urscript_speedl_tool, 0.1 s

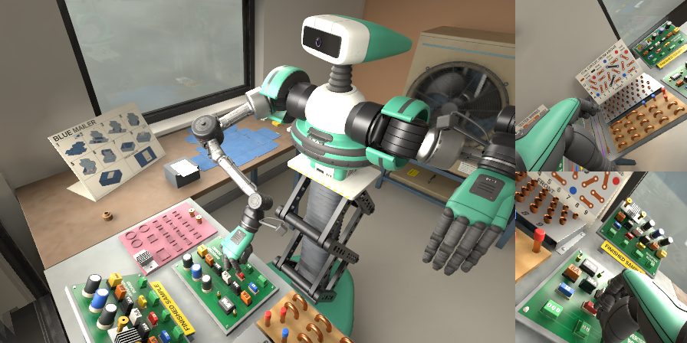R -55 742 547, -1 100 -3, -72 -3 -70, 0, tips 21 44 80, 18 47 124, 6 44 74, -10 40 66, -22 39 60. L 331 390 349, -1 100 0, 73 0 69, 96, tips 15 12 123, 21 -106 124, 4 -106 125, -13 -107 122, -28 -104 102. Base. Camera 783, 0 57 82, 100 0 0

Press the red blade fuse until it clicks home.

speedl(in_tool([0.000, 0.000, 0.000, 0.00, 0.00, 0.00]), a=5) # right
rq_move(255) # right
set_thumb([0.000, 0.000, 0.000]) # right
set_index([0.000, 0.000, 0.000]) # right
set_middle([0.000, 0.000, 0.000]) # right
set_ring([0.000, 0.000, 0.000]) # right
set_little([0.000, 0.000, 0.000]) # right
speedl(in_tool([0.000, 0.000, 0.000, 0.00, 0.00, 0.00]), a=5) # left
rq_move(0) # left
set_thumb([0.000, 0.000, 0.000]) # left
set_index([0.000, 0.000, 0.000]) # left
set_middle([0.000, 0.000, 0.000]) # left
set_ring([0.000, 0.000, 0.000]) # left
set_little([0.000, 0.000, 0.000]) # left
set_base([0.000, 0.000, 0.00])
